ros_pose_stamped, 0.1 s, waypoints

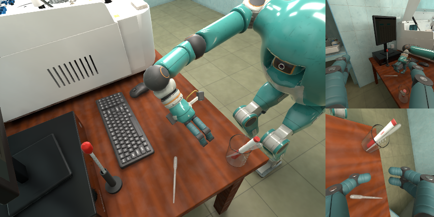R 602 108 128, -28 61 -74, 12 79 60, 35, tips 0 -26 129, 12 25 131, -12 25 130. L 418 342 404, 91 -41 -7, -42 -89 -16, 126, tips 0 75 145, 12 -74 147, -12 -74 147. Camera 811 350 611, -25 -64 -73, -88 46 -10
right_pose: {position: {x: 0.6023, y: 0.1078, z: 0.1277}, orientation: {x: -0.009, y: -0.933, z: -0.325, w: 0.156}}
right_gripper: {position: 0.0346}
right_thumb: {thumb_x: 0.0000, thumb_y: -0.0264, thumb_z: 0.1292}
right_index: {index_x: 0.0115, index_y: 0.0253, index_z: 0.1307}
right_middle: {middle_x: -0.0115, middle_y: 0.0253, middle_z: 0.1304}
left_pose: {position: {x: 0.4178, y: 0.3423, z: 0.4041}, orientation: {x: 0.700, y: -0.211, z: 0.676, w: 0.090}}
left_gripper: {position: 0.1261}
left_thumb: {thumb_x: 0.0000, thumb_y: 0.0752, thumb_z: 0.1454}
left_index: {index_x: 0.0115, index_y: -0.0741, index_z: 0.1465}
left_middle: {middle_x: -0.0115, middle_y: -0.0741, middle_z: 0.1465}

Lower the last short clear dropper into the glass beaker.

right_pose: {position: {x: 0.6155, y: 0.0988, z: 0.1191}, orientation: {x: 0.043, y: -0.945, z: -0.307, w: 0.104}}
right_gripper: {position: 0.0347}
right_thumb: {thumb_x: 0.0000, thumb_y: -0.0266, thumb_z: 0.1292}
right_index: {index_x: 0.0115, index_y: 0.0253, index_z: 0.1299}
right_middle: {middle_x: -0.0115, middle_y: 0.0254, middle_z: 0.1303}
left_pose: {position: {x: 0.4178, y: 0.3423, z: 0.4040}, orientation: {x: 0.700, y: -0.211, z: 0.676, w: 0.090}}
